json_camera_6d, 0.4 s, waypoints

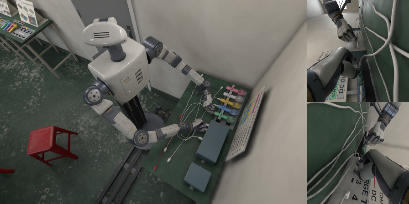R 383 202 1185, 80 55 25, 45 -81 38, 2, tips 15 35 124, 16 59 125, 6 45 62, -10 43 56, -22 41 51. L 471 78 1246, 65 75 9, 61 -59 54, 0, tips 17 -36 123, 16 -57 125, 7 -46 63, -10 -44 55, -22 -42 51. Base. Camera 1214, -11 -50 -86
{"right": {"position": [0.383, 0.202, 1.185], "rotation": [-0.410, 0.195, 0.891, 0.446, -0.810, 0.382], "gripper": 0.002, "thumb": [0.015, 0.035, 0.124], "index": [0.016, 0.059, 0.125], "middle": [0.006, 0.045, 0.062], "ring": [-0.010, 0.043, 0.056], "little": [-0.022, 0.041, 0.051]}, "left": {"position": [0.471, 0.078, 1.246], "rotation": [-0.457, 0.294, 0.840, 0.607, -0.587, 0.536], "gripper": 0.000, "thumb": [0.017, -0.036, 0.123], "index": [0.016, -0.057, 0.125], "middle": [0.007, -0.046, 0.063], "ring": [-0.010, -0.044, 0.055], "little": [-0.022, -0.042, 0.051]}, "base": [0.000, 0.000, 0.000]}

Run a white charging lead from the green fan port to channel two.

{"right": {"position": [0.383, 0.203, 1.185], "rotation": [-0.411, 0.196, 0.891, 0.445, -0.809, 0.383], "gripper": 0.000, "thumb": [0.018, 0.068, 0.108], "index": [0.024, 0.022, 0.102], "middle": [0.006, 0.045, 0.062], "ring": [-0.010, 0.043, 0.055], "little": [-0.021, 0.041, 0.051]}, "left": {"position": [0.464, 0.074, 1.249], "rotation": [-0.455, 0.296, 0.840, 0.607, -0.587, 0.536], "gripper": 0.000, "thumb": [0.017, -0.054, 0.116], "index": [0.020, -0.037, 0.116], "middle": [0.007, -0.046, 0.062], "ring": [-0.011, -0.044, 0.055], "little": [-0.022, -0.042, 0.051]}, "base": [0.000, 0.000, 0.001]}
